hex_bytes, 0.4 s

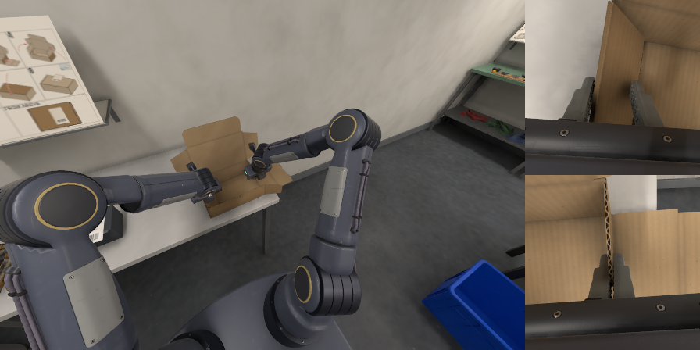R -39 640 567, -20 91 36, 87 -1 49, 3. L -231 608 438, -25 87 42, 84 -3 54, 40. Base. Camera 664, 0 74 67, 100 0 0

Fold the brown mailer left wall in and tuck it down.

800800800800800800F7F8867B88D57C27CC8ACA36800800800
